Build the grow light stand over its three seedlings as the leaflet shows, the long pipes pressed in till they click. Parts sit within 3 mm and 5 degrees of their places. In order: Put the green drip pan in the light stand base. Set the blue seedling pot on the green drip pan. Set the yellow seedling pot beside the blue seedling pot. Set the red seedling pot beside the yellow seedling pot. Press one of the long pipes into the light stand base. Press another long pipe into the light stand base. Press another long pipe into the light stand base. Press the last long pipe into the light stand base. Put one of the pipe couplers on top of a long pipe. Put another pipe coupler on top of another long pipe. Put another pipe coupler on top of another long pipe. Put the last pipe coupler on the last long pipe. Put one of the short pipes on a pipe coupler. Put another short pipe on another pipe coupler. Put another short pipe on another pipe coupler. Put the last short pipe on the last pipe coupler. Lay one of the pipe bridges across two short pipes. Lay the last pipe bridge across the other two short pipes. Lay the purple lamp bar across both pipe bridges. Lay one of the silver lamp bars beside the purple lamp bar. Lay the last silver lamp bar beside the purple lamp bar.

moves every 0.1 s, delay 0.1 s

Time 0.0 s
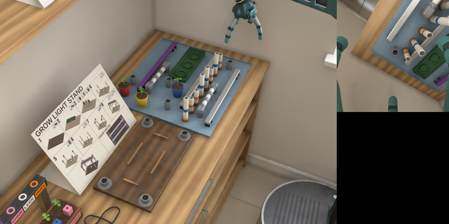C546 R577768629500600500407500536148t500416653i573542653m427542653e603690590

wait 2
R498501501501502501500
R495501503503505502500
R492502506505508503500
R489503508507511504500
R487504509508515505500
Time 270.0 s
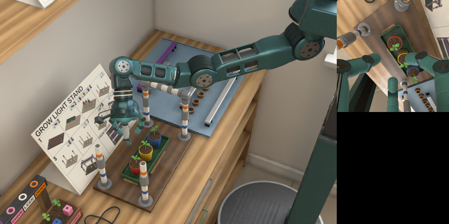C546 R465771486504600497495503600046t500469653i527516653m473516653e525727515

R493480520500510500500
R489479530500514500500
R489485536500516500500
R489489540500518500500
R490493542501519500500
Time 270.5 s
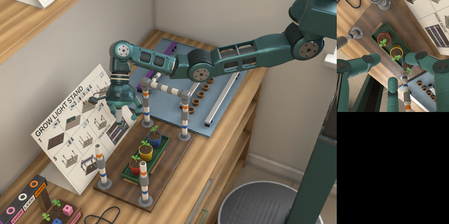C546 R460763499503600497516503599046t500469653i527516653m473516653e524726521

R491495543501520501500
R492496544501520501500
R494497545500520500500
R495499546500520500500
R497501546501520500500
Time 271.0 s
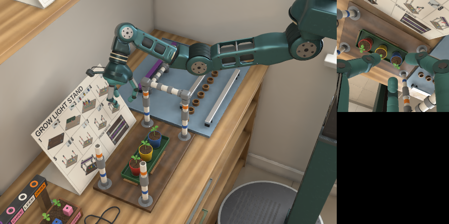C546 R456760521502600496550502587046t500469653i527516653m473516653e525728533

R498501546501519500500
R500502546501519500500
R502503547501520500500
R504505548501520500500
R505505548501520501500
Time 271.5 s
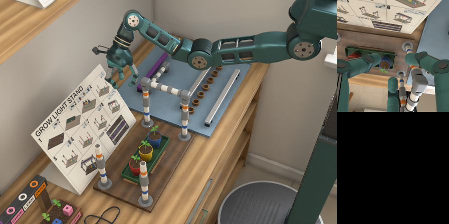C546 R456762545501600497577501564046t500469653i527516653m473516653e527732544

R507506548501520500500
R509507547500520500500
R511508547500519500500
R513510547501519500500
R515511547501520500500
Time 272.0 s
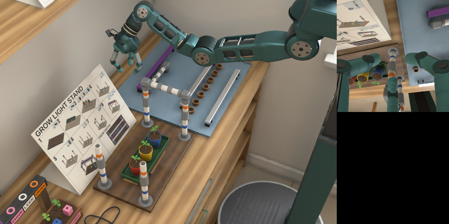C546 R461765570499600497594502534046t500469653i527516653m473516653e532737555

R517513546501520500500
R519515545501520499500
R521517545501520499500
R522519544501520500500
R524522543501519500500
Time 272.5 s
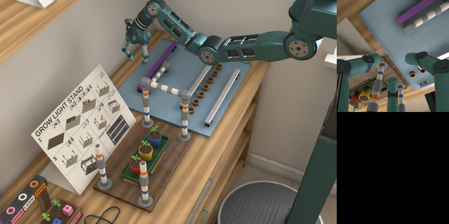C546 R470773593499600498600501498046t500469653i527516653m473516653e539743564

R525526542501519500500
R526530540500519499500
R526535536500518499500
R524538531501516500500
R520542524501512500500
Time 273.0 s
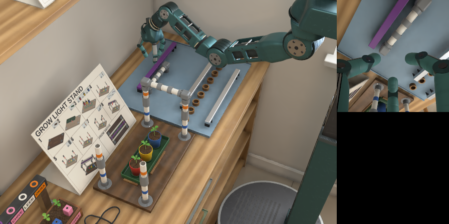C546 R483788614500600499594500466046t500469653i527516653m473516653e549751571

R516543518501509500500
R510541511500506499500
R505536506500503500500
R502523502501501500500
hold
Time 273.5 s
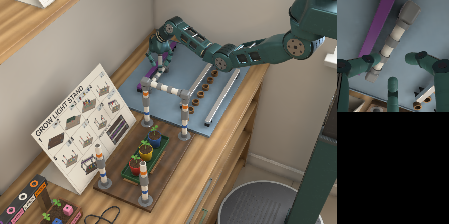C546 R489808621500600499589500454046t500469653i527516653m473516653e555757571

hold
hold
R498506500
R497513500
R497518500
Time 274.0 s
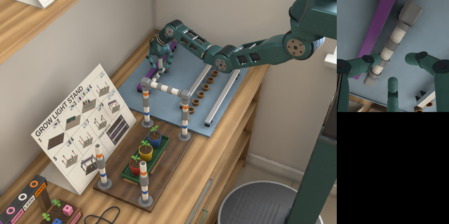C546 R489810621500600500589500454046t500469653i527516653m473516653e555758571

R499518500
R500516500
R500514500500501501500
R500512500
R501510500500500500500
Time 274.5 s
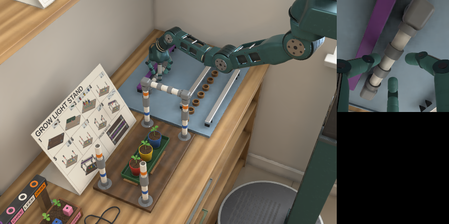C546 R488819621499600500589500454046t500469653i527516653m473516653e555758571

hold
R500502501
hold
Rt500506500i495497500m505497500
hold
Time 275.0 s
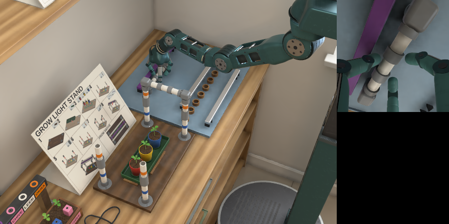C546 R489821621500600500589500454046t500469653i527516653m473516653e555758571

Rt500506500i495497500m505497500
Rt500506500i495497500m505497500
Rt500501499i495497499m506497499
Rt500500499i499500499m506496499
Rm506496499
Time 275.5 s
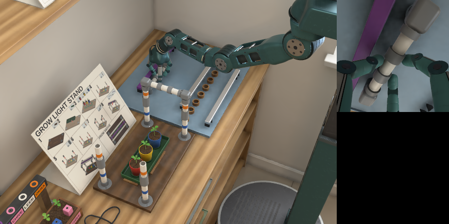C546 R489821621500600500589500454034t500474653i521512653m479512653e555758571

Rt500502499i498499499m502499499
Rt500508498i493496498m506497497
Rt500512496i488493495m510494494
Rt500514495i486492494m513492493
Ri488493495
R500497500t500513495i491494496m510493495
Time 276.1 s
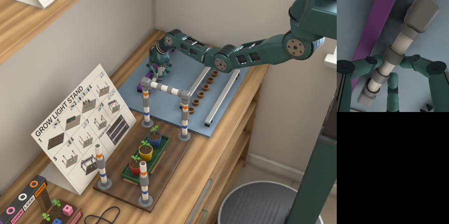C546 R489821621500600500589500454027t500474653i517510651m484509651e555758571

R500493500i493495497m508494496
R500490500i493495496m508494496
R500487499i494495496m507494496
R500484500i494494496m507493496
R500482500i494494497m507493497
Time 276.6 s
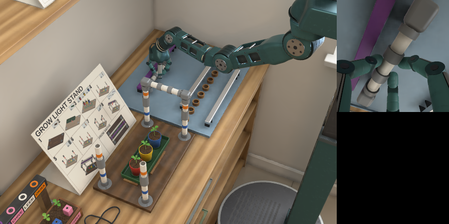C546 R489817621500600500589500454025t500473653i515509651m485509651e555758571

R500485500i494494497m506493496
R500492500i495493497m506492496
Ri490494495m511494494
hold
hold
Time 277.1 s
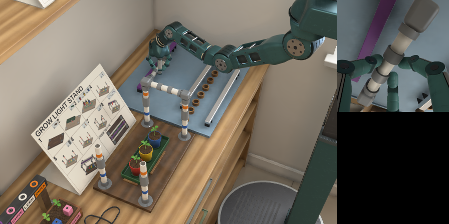C546 R489812621500600500589500454025t500473653i515509651m485509651e555758571

R498483498
R497466496500499500500
R493455493500497501500
R490454489500495500500i493495496m508495496
R485453483500493500500
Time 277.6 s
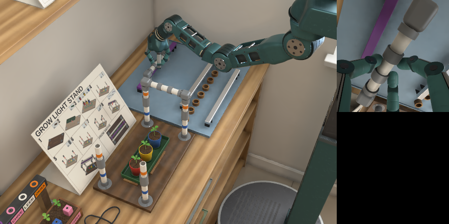C546 R487801619499600500589501455023t500472653i514508650m486508650e554756571

R481454478500492500500
R478458473500490500500
R475460468500489500500
R474464464500488501500
R473468462500487501500
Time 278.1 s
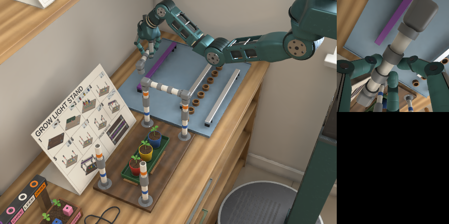C546 R477778608499600500595501470023t500472653i514508650m486508650e545748569

R473471459500486501500
R474474457500486501500
R475478454500486501500
R476480453499485501500
R478481451499485501500
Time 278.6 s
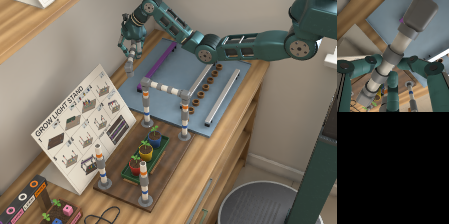C546 R464764586497600500600503494023t500472653i514508650m486508650e535739561

R480483450500485501500i493495496m507494496
R482486448500485501500i494495496m507494496
R483487448500485501500i494495496m507494496
R485489447499485501500i494495496m507494496
R486489446499485502500i494494496m507494496
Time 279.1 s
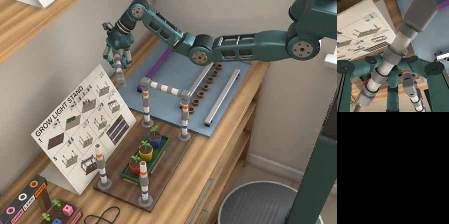C546 R453756560496600499598504521023t500472653i514508650m486508650e528731549

R489491445499485502500i494494497m507494496
R491492445500485501500i494494497m507494496
R494494445500485501500i494494497m507494496
R495495444499485501500t500515494i494494496m507494496
R498496443499485501500i494494496m507494496
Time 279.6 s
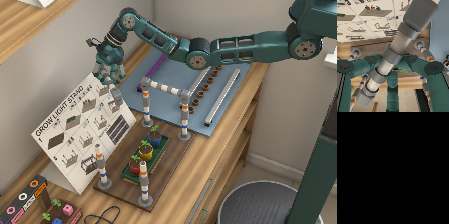C546 R447752532495600498589506546023t500472653i514508650m486508650e524726536

R500497443499485501500i494494496m507493496
R502498444499484501500i494494496m507493496
R503499444499485501500i494494497m507493496
R506501444499485501500i494494497m507493496
R508503445499485501500i495494497m507493496
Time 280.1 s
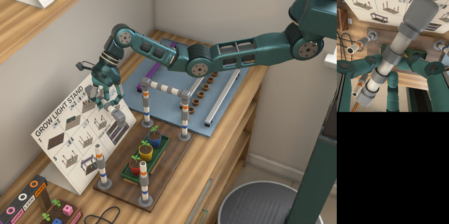C546 R447751503494600495573508568023t500473653i514508650m486508650e523722522

R510504446499485501500i494494496m506493496
R512506448499486501500i494493496m506493496
R513509451499487501500i494493496m506493496
R513513456499488500500i495493496m506493496
R511516464499490500500i495493497m506493496
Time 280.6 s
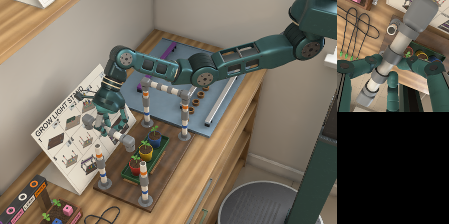C546 R452754475494600492553509584023t500473653i514508650m486508650e525721509

R509518473499492500500i495493497m506493496
R506514485i495493497m506493496
Ri495493496m506493496
Ri495493496m506493496
Ri495493496m506493496
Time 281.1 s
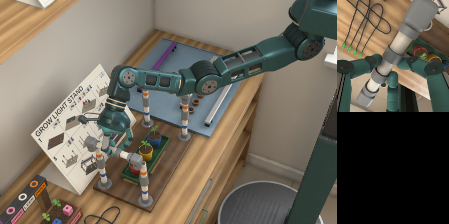C546 R456761463495599491543510590023t500473653i514508650m486508650e527723503

Ri495493497m506493496
Ri495493497m506493496
R502501503499500501500i495493497m506493496
R505503509497499501500i495493497m506493497
R508505515496499501500i495493497m506493497
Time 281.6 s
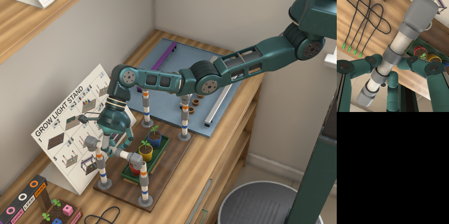C546 R456760463495599490543511590023t500473653i514508650m486508650e527724503

R509505517495500502500i495493497m506493497
R508504513496500502500i495493497m506492496
R504502507i495493497m506492496
Ri495493497m506492496
Ri495493497m506492496
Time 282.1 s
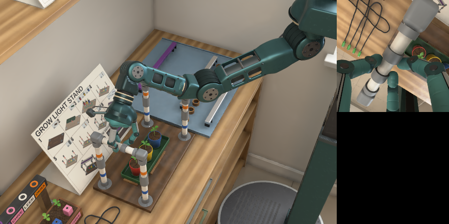C546 R460763470492598484542518589023t500473653i514508650m486508651e530737509

Ri495493497m506492496
Ri495493497m506492496
Ri496493497m506492496
R500502500i496493497m505492496
R500504500i496493497m505492496
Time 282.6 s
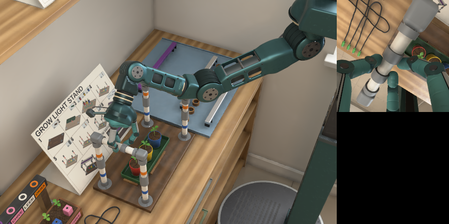C546 R460763469492598484542518589023t500473653i514508650m486508651e530737509

R500506500i496493497m505492496
R500505500i496493497m505492497
R500506500i496493497m505492497
R500506500i496493497m505492497
R500506500i496493497m505492496
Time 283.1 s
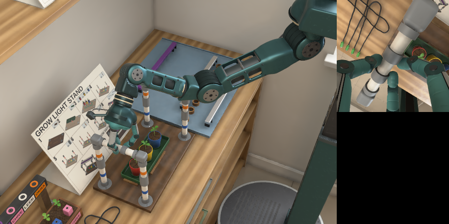C546 R460765469492598484542518589024t500473653i514508650m486508651e530738509

R500505500i496493497m505492496
R501505500i496493497m505492496
R501506500i496493497m505492496
R500506500i496493497m505492497
R500505500i496493497m505492497
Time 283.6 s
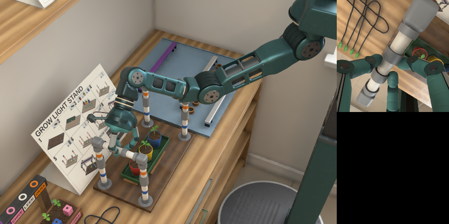C546 R460769469492598484542518589023t500473653i514508650m486508651e531739509

Ri496493497m505492497
R500501501i496493497m505492496
Ri496493497m505492496
Ri496493497m505492496
R500501500t500512495i497494497m504494497
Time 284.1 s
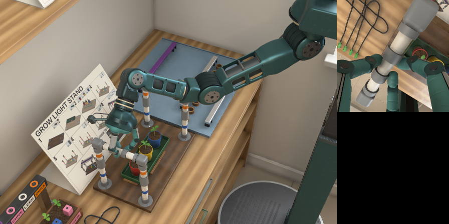C546 R460770469492598484542518589023t500473653i514508650m486508650e531740509

Rt500505498i499498499m501498499
Rt500499500i501500500m499500500
Rt500499500i501501500m499501500
Rt500499500i502501500m498501500
Rt500499499i503502500m498501500
Rt500496500i507504501m494504501
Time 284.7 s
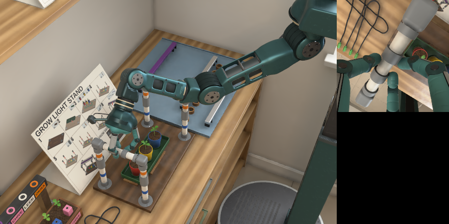C546 R460770469492598484542518589028t500469653i515509650m485509650e531740509

Rt500492499i512507501m488507501
Rt500495500i510506502m489507502
Rt500500499i507504501
R500499500t500503500i504502501m496502501
R500490500t500503500
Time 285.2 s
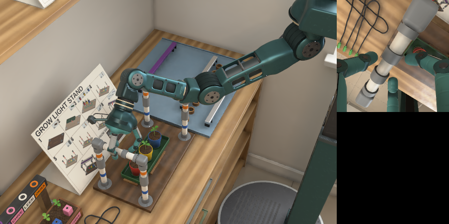C546 R460770469492598484542518589049t500464653i527516652m473516652e531740509

R500480501t500501500i502501501m498501500
R500472509500500501500m498501500
R500472519500501501500
R499476533501503501500
R498482545501504502500
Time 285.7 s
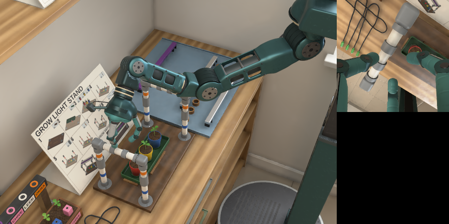C546 R460759474491598484542518589051t500466653i529517653m471517652e529737511

R499488553501505502500
R500492555501505502500
R501493554502505502500
R501494554502505503500
R502495555502505503500
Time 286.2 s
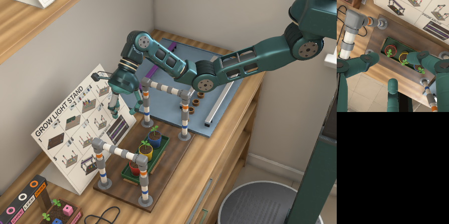C546 R459754501485598488549518585052t500466653i529517653m470517652e529740524

R503496555502505502500
R503496555502505502500
R503496555502506503500
R504497555502506503500
R505498554502505502500
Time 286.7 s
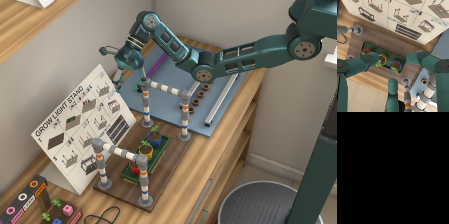C546 R460751530479597492556519581052t500466653i529517653m470517652e531742539

R505498554502505502500
R505498555502506503500
R506498555502506503500
R507499555502505502500
R508499554502505502500
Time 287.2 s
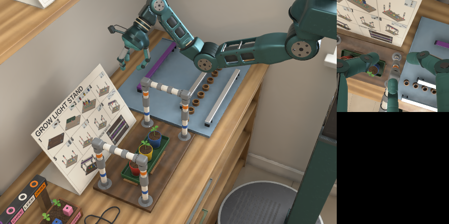C546 R463750558474597498563519575052t500466653i529517653m470517652e535743554

R508499554502506503500
R508500554502506503500
R509500554502505502500
R511501554503505502500
R511501554503505502500
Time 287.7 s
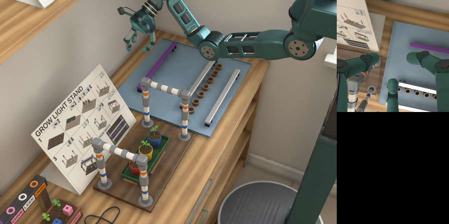C546 R468750586470595503569519570052t500466653i529517653m470517652e540740568

R512501553502505502500
R513501553502505502500
R514502553503505502500
R514502553503505502500
R515503551502505502500
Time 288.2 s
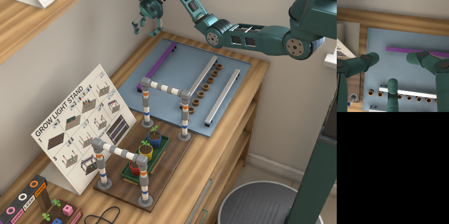C546 R474751614467594510574519564052t500466653i529517653m470517652e547736581

R516503550502505502500
R516504547502504502500
R516504544502504502500
R515507539502503501500
R513508533502503501500
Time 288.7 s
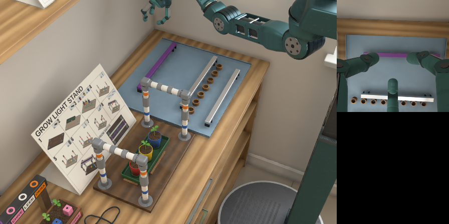C546 R482753639465593515578520559052t500466653i529517653m470517652e554728592

R507506520
hold
R500500500
hold
hold
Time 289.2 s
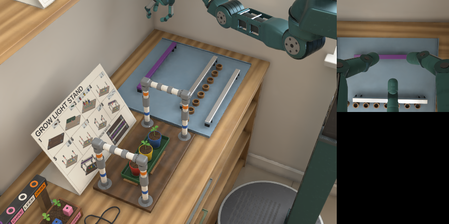C546 R485755646465592517579520558052t500466653i529517653m470517652e557723595

R500502500
R500507500e500508499
R500512500e500513499
R499517499e500519500
R499521500e500522500
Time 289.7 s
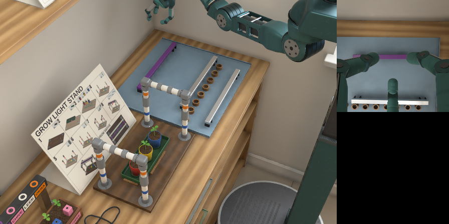C546 R485759646465592517579520558052t500466653i529517653m470517652e557726595

R500526500e500526500
R500530500e501528499
R500528500e500527499
R500526500e500526499
R500523500e500524500
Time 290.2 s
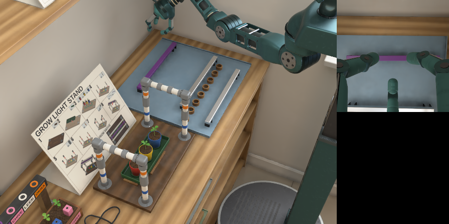C546 R485773646465592517579520558052t500466653i529517653m470517652e557739595

R500525500e500525500
R500524500e500524500
R500524500e500524500
R500523500e500524500
R500523500e500524500
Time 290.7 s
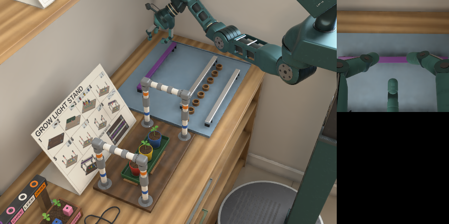C546 R485786646465592517579520558052t500466653i529517653m470517652e557752595

R500524500e500525500
R500523500e500524500
R500523500e500524500
R500524500e500524500
R500525500e500525500
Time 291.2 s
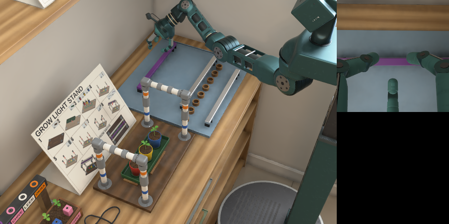C546 R485798646465592517579520558052t500466653i529517653m470517652e557764595

R500524500e500525500
R500523500e500524500
R500520500e500523500
R500516500e500519500
R500510500e500513499
